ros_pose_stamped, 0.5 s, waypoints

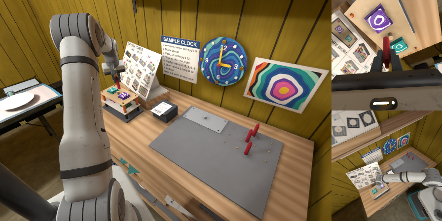R 383 636 232, 10 32 -94, -96 29 -1, 16. Camera 114 -206 660, 46 63 -63, 79 -61 -4
pose: {position: {x: 0.3827, y: 0.6365, z: 0.2316}, orientation: {x: -0.588, y: 0.791, z: 0.099, w: 0.139}}
gripper: {position: 0.0163}

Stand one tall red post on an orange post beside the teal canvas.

pose: {position: {x: 0.3040, y: 0.7469, z: 0.2389}, orientation: {x: -0.588, y: 0.790, z: 0.101, w: 0.140}}
gripper: {position: 0.0000}
